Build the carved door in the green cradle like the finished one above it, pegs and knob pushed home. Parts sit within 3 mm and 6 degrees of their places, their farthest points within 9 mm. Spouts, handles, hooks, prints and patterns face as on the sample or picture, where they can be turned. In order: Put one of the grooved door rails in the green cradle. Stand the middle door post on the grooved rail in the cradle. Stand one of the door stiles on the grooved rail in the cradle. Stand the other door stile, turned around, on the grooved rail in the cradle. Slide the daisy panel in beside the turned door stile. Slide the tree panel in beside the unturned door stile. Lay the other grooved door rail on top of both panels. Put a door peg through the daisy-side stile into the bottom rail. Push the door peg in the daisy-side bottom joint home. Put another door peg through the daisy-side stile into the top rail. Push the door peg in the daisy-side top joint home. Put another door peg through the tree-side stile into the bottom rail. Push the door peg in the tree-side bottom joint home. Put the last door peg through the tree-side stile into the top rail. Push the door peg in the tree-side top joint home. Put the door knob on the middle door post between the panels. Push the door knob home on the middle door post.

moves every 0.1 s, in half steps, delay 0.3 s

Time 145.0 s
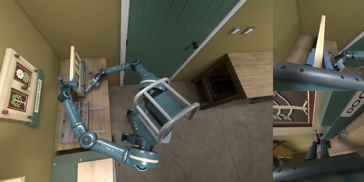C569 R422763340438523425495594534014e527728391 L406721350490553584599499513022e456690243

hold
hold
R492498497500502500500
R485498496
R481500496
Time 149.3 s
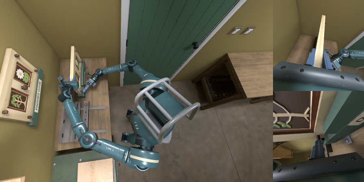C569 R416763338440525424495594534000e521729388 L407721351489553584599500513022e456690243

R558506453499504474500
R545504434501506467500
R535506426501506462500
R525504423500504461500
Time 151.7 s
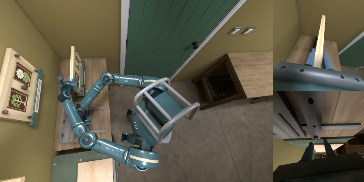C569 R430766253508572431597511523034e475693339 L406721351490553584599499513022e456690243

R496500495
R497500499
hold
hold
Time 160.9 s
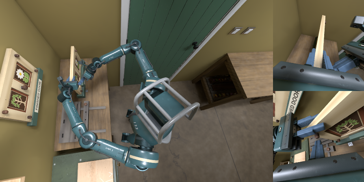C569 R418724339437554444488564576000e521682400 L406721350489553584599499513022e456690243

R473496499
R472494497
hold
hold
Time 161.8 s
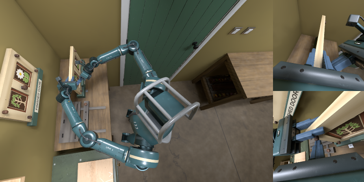C569 R415724339439555444489565575000e517682398 L405721350490553584599498513022e456691244

R539518494487514482540
R521520484485520476532
R508524479484522474500
R501524478483522472500
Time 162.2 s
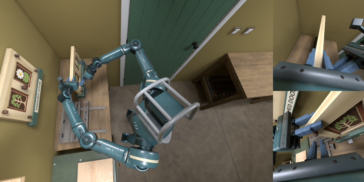C569 R421725339439556444494568573016e521681400 L406721350489553584599499513022e456690243

R499524478483522472500
R497526479482524473500
R497526479482524473500
R499526478482522473500
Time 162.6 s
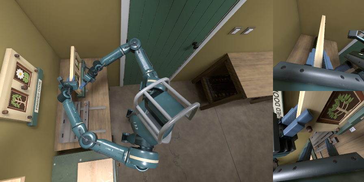C569 R423730335442560446518575564044e519677399 L406721350489553584599499513022e456690243

R498524477483522472500
R499524478483522472500
R499524478483522472500
R499526478482524473500
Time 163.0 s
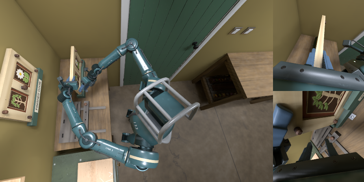C569 R422736330445564447543577548044e514673395 L406721350489553584599499513022e456690243

R498524477482524473500
R500524476482522473500
R501526478483522472500
R500526480483522472500
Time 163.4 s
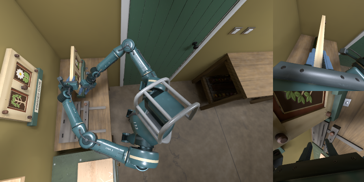C569 R422741325449568447564571529044e508671391 L406721350489553584599499513022e456690243

R499524478484522474500
R500526480482522473500
R499528483482524473500
R500530485483522472500
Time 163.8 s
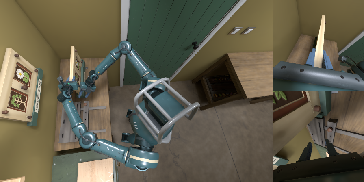C569 R422746321454570446580559509044e503671387 L406721350489553584599499513022e456690243

R500528485484522474500
R500528485482522475500
R501530487482524473500
R501532488482522473500
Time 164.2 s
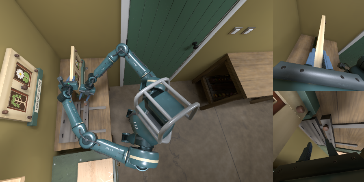C569 R422752317459572444590542488044e498673383 L406721350489553584599499513022e456690243

R501530487482522473500
R501530487483522472500
R500526489485522476500
R499520492487516482500
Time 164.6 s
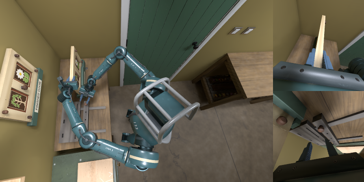C569 R422758314463571440593521469044e495678381 L406721350490553584599499513022e456690243

R500514496493510488500
R501508497
R500504500499502498500
hold
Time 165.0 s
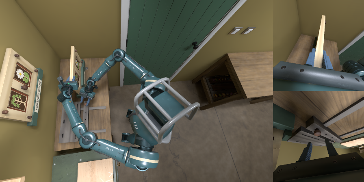C569 R422763312467571438589503455044e493682380 L406721350490553584599499513022e456690243

hold
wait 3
R500516500500500500491
R497530499
R499538498
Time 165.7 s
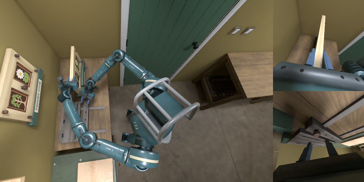C569 R422764311467571438589501454044e493683379 L406721350490553584599499513022e456690243

R499532498
R500520500
hold
hold
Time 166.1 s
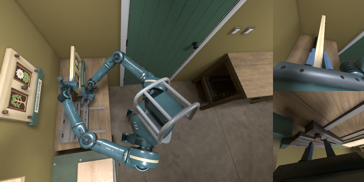C569 R422769311467571438589501454035e492687378 L406721350490553584599499513022e456690243

R500500500500500500477
hold
hold
hold
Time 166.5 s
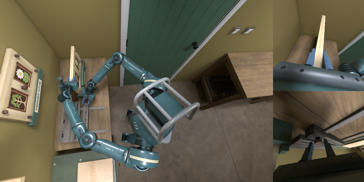C569 R422771311467571438589501454035e492689378 L406721350490553584599499513022e456690243

hold
hold
R500484500
R501464502
R502442505501498502500
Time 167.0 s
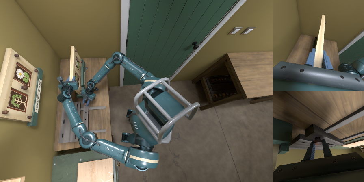C569 R422771311467571438589501454024e492689378 L406721350490553584599499513022e456690243

R504434509502494505500
R510448522508488514500
R517474534516482521500
R520490541518478527500
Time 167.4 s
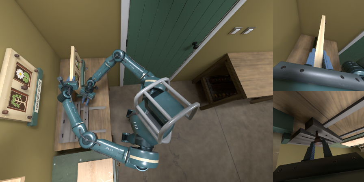C569 R422762312467571438589502455024e493684379 L406721350490553584599499513022e456690243

R520494541518478527500
R517494543518478527500
R512492543518478527500
R509494544518478525500
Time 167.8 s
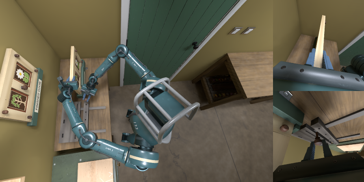C569 R426757319463572441592521468024e498677384 L406721350490553584599499513022e456690243

R506492543518478525500
R502490545518478527500
R500492544518478527500
R496492545518478527500
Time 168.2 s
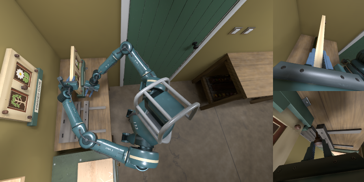C569 R428755328458572444590542487024e505676390 L406721350490553584599499513022e456690243

R494492546518480527500
R494490546518480527500
R496490545518478527500
R494490546518478527500
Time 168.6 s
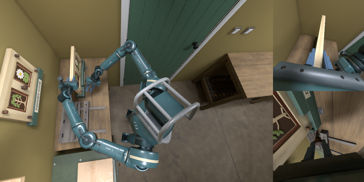C569 R428753337453571447580559508024e512678395 L406721350490553584599499513022e456690243

R493492544517478528500
R493492544517478528500
R494490546518478527500
R494490546518478527500
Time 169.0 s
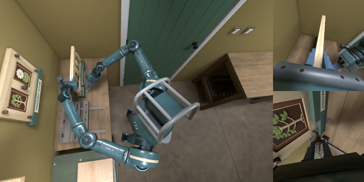C569 R427751347447568449565571528024e519682399 L406721350490553584599499513022e456690243

R493490544518478527500
R495490544518478527500
R493490544518478527500
R493490544518478527500
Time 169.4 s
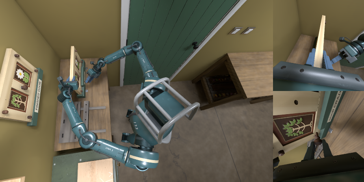C569 R426749357443564449544576547024e525687402 L406721350490553584599499513022e456690243

R493490544518478527500
R493490544518480527500
R493490544518480527500
R488490542518478527500
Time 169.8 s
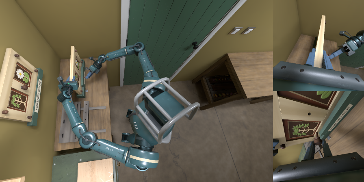C569 R425747366439560448521575563024e530691403 L406721350490553584599499513022e456690243

R482490539518480525500
R475494522512486517500
R470498507
R476500500501498502500
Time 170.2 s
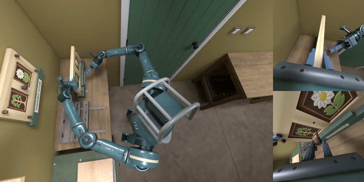C569 R423745375436555447497567574024e531695404 L406721350490553584599499513022e456690243

R487500499
hold
hold
hold
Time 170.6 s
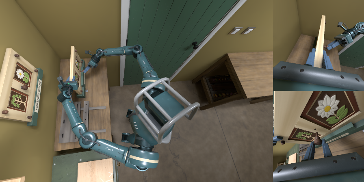C569 R418744377435554446490564576024e527697402 L406721350490553584599499513022e456690243

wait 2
R493500499501500502500
R485498496
R478498494
R477498497
R476500495
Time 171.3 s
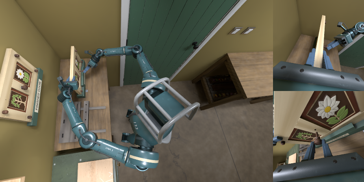C569 R418744377435553446489564576024e526697402 L406721350490553584599499513022e456690243

R472498495
R466498493
R466498493
R473498494
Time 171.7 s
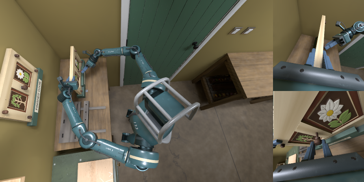C569 R414744376436554446489564576024e522698400 L406721350489553584599499514022e456690243

hold
hold
hold
R495498498501502502500
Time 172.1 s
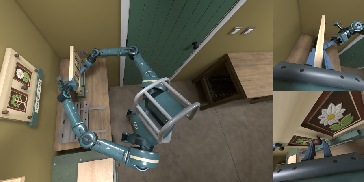C569 R411744376436554445489564576024e519698399 L406721350489553584599499514022e456690243

R503500501500500500510
R503500501500500500507
hold
R501502502500500500500
R504500500
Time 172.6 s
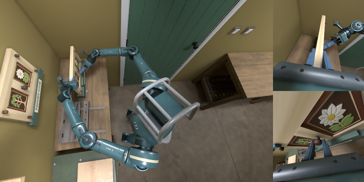C569 R411744376436554446489564576026e519698399 L406721350489553584599499514022e456690243

R518502501
R532502503
R530502504
hold
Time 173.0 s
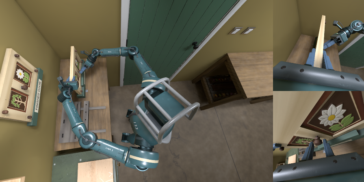C569 R411744376436554445489564576031e519698399 L406721350489553584599499513022e456690243

R503502501
hold
R500500500500500500469
hold
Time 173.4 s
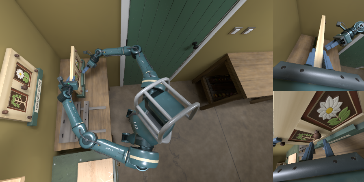C569 R417744376436554446489564576031e525697401 L406721350489553584599499513022e456690243

hold
hold
hold
hold
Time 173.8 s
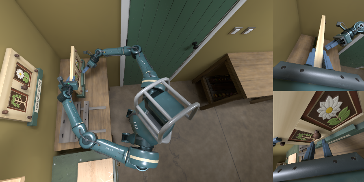C569 R417744376436554445489564576021e525697401 L406721350489553584599499513022e456690243

R496500500
R488500497
R478498494
R473496494
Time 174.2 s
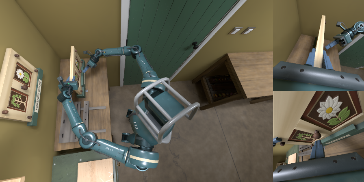C569 R417744376436554445489564576000e525697401 L406721350489553584599499513022e456690243

R470494491
R465490489
R469492490
R473490492
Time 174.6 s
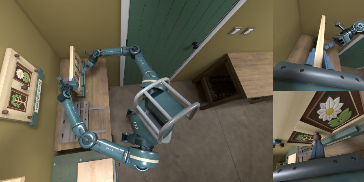C569 R414744376437555445490564576000e522698400 L406721350489553584599499514022e456690243

hold
hold
R499496498499502503500e504492505
R527498506500500500540
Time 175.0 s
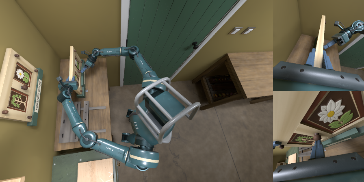C569 R413744376438556445490564576000e519698399 L406721350489553584599498514022e456690244

R556498517502500499540
R576486528500500500540
R577472531498500501539
R570468530
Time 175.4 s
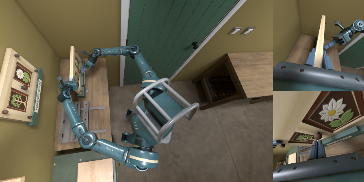C569 R416744376439556445490564576006e521696400 L406721350489553584599499513022e456690243

R552474523500500500500
R532484514
R515494509
R506498504
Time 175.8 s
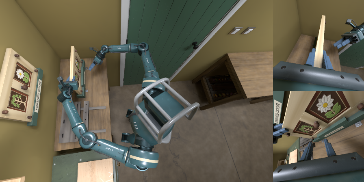C569 R431738382438556445490564576042e537693405 L406721350489553584599499513022e456690243

hold
hold
hold
L503500501
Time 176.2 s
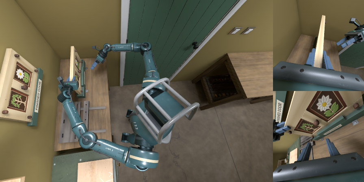C569 R435737384438556445490564576050e542692406 L406721350489553584599499513022e456690243

L503500503500502500500
hold
hold
L503500501
hold
